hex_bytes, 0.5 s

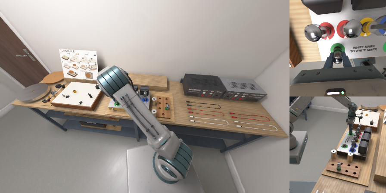R -245 642 536, 0 100 0, 99 0 -14, 27. Base. Head -10 48. Camera 759, 0 74 67, 100 0 0

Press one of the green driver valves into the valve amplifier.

7FD8028CE7FE8117FEDB5800800800800800
